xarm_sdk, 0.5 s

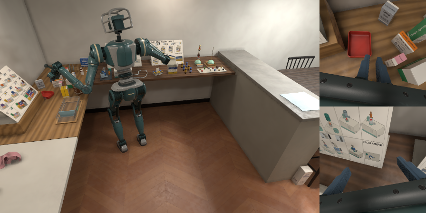R 412 -351 988, 64 8 -76, 13 -99 1, 110. L 176 624 961, 48 39 -79, 63 -77 0, 16. Base. Camera -1645 493 1776, 72 -39 -58, -47 -88 1
right.set_servo_cartesian([411.7, -350.9, 987.5, 179.5, -40.4, 7.9])
right.set_gripper_position(850)
left.set_servo_cartesian([175.6, 624.1, 961.3, 179.7, -38.2, 39.4])
left.set_gripper_position(124)
base.move(0.0, 0.0, 0.0)

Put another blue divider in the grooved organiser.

right.set_servo_cartesian([412.0, -350.8, 987.3, 179.5, -40.4, 7.9])
left.set_servo_cartesian([301.6, 604.1, 962.1, 179.8, -38.4, 27.9])
left.set_gripper_position(129)
base.move(-0.2, -0.1, 0.0)
